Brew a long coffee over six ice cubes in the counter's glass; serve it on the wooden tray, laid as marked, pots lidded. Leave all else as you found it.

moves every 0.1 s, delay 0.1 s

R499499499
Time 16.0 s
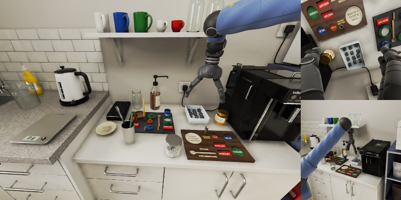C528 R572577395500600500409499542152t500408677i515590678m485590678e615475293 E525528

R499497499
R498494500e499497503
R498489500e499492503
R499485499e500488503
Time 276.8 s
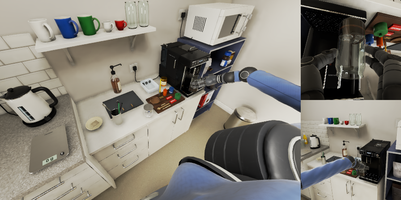C544 R589647450446558561426500433068t500454676i515545677m485545678e675588295 E466544

R453485481500502500500e499501504
R451488483500502500500e497501510
R450492484e497499513
R450496486500501501500e495495520
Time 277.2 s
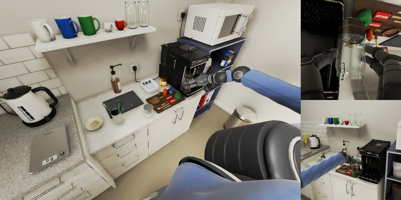C544 R569642442448558563423500436068t500454676i515545677m485545678e675588299 E466544

R449498488500502501500e494494524
R448500489500502500500e492492530
R449501490500502500500e491489533
R449501491500502500500e488482539
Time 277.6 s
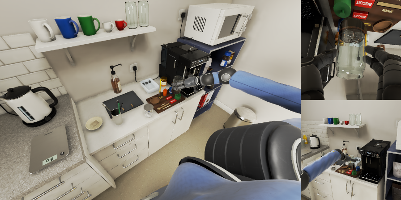C544 R547643438450558564421500438068t500454676i515545677m485545678e671584312 E466544

R450501491500502500500e485479542
R450501491e482475545
R450501492501502500500e479470549
R456505493e475467548
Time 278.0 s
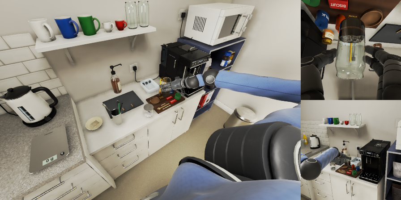C544 R525644435452558566419500441068t500454676i515545677m485545678e663572333 E466544

R462508493500501501500
R471513494
R480514496
R490516497501500500500
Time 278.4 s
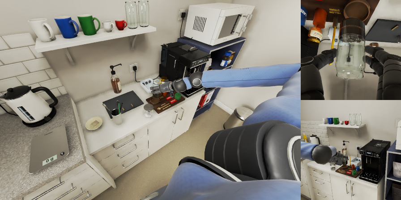C544 R510650432453558567418499442068t500454676i515545677m485545678e652561350 E466544

R496515497e491499510
R499509498500500500500e496502504
Re499503501
hold
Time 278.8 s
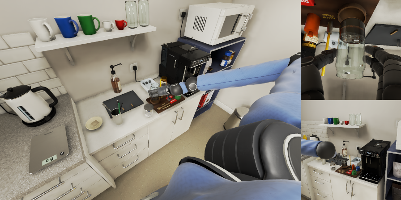C544 R508655432453557567418500443068t500454676i515545677m485545678e650560353 E466544

hold
R500498498
hold
hold
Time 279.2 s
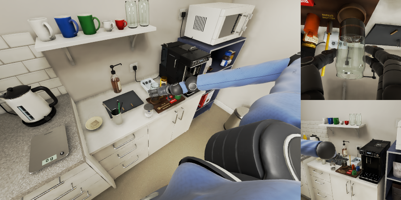C544 R508655432453557567418500442068t500454676i515545677m485545678e650560353 E466544

hold
hold
hold
R500498498
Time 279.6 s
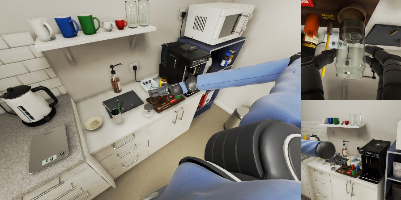C544 R508655432453557567418500442068t500454676i515545677m485545678e650560353 E466544

R500503498
R500509499
R500511499
R500511499
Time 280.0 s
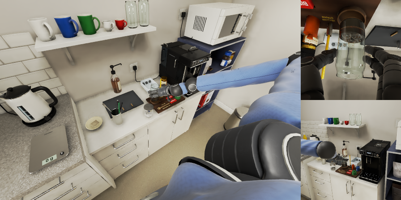C544 R508658432453557567418500442068t500454676i515545677m485545678e648559354 E466544

R500508498e497502503
R500506498e498504502
hold
hold
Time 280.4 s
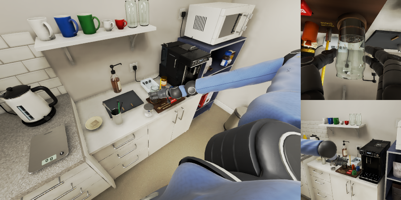C544 R508661432453557567418500442068t500454676i515545677m485545678e647559356 E466544

hold
hold
hold
hold
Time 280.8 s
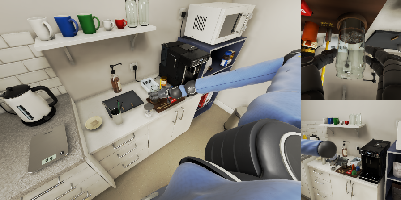C544 R508661432453557567418500442068t500454676i515545677m485545678e647559356 E466544

hold
hold
hold
hold
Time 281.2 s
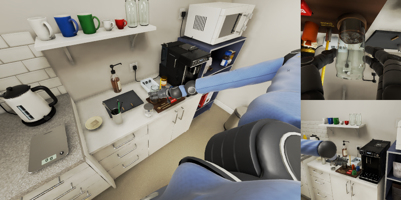C544 R508661432453557567418500442068t500454676i515545677m485545678e647559356 E466544

hold
hold
hold
hold
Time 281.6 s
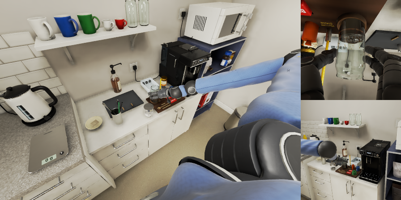C544 R508661432453557567418500442068t500454676i515545677m485545678e647559356 E466544

hold
hold
hold
hold
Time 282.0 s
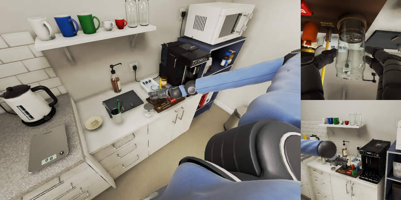C544 R508661432453557567418500442068t500454676i515545677m485545678e647559356 E466544

hold
hold
hold
R500501499t500514498i500489499m500489499
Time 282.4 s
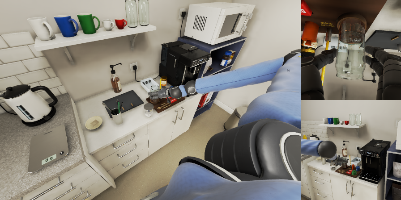C544 R508661432453557567418500442068t500454676i515545677m485545678e647559356 E466544

Rt500502500i500498500m500498500
R500501498t500499500i500501500m500501500
Rt500498500i500502500m500502500
Rt500497500i500504500m500504500
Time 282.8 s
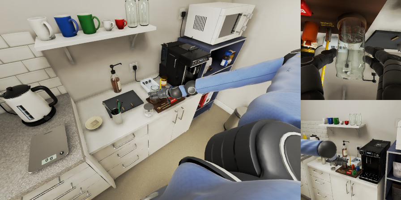C544 R508661432453557567418500442072t500452676i515546678m485547678e647559356 E466544

Rt500494500i500506500m500506500
Rt500485500i500514500m500514500
Rt500479500i500520500m500520500
Rt500478500i500524500m500524500
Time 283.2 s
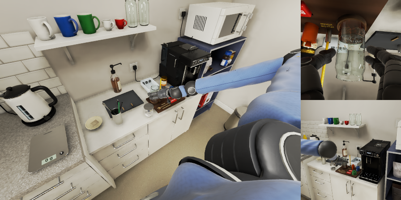C544 R508662432453557567418500442092t500442677i515556678m485557678e647559356 E466544

Rt500479500i500521500m500519500
Rt500484500i500516500m500516500
Ri500510500
Rt500495500
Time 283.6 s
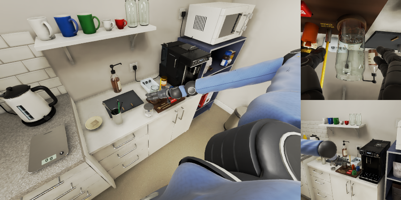C544 R508662432453557567418500442143t500416677i515582678m485582678e647559356 E466544

Rt500498500
hold
hold
Rt500501500
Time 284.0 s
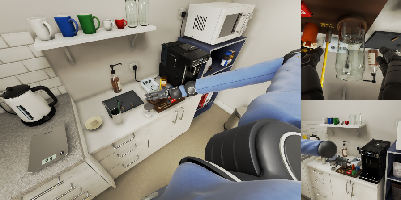C544 R508662432453557567418500442149t500413677i515585678m485584678e647559356 E466544

hold
hold
hold
hold
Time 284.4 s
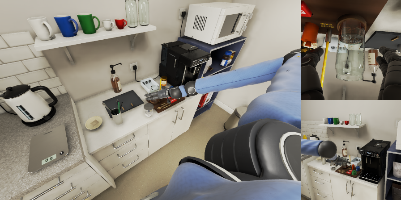C544 R508662432453557567418500442148t500414677i515585678m485584678e647559356 E466544

R500498498
R502496495
R507489488
R512482480e523509472
